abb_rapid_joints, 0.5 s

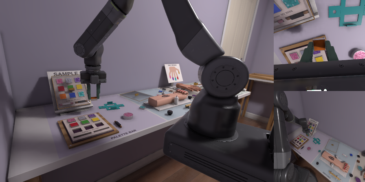R joints -20 44 91 -6 42 53, 560 93 94, 8 -4 -100, -49 -87 0, 29. Torso joints 476. Base. Camera 3 514 318, 56 -78 -27, -80 -59 5
MoveAbsJ [-19.6,43.9,90.8,-5.8,42.1,53.3], vmax, fine, tool0;
g_MoveTo 28.9;
Set_torso [476.0];
Set_base [0.0,0.0,0.0];

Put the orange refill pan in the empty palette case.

MoveAbsJ [-33.9,41.8,98.2,-6.7,36.9,60.0], vmax, fine, tool0;
g_MoveTo 23.1;
Set_base [0.0,-0.1,0.0];
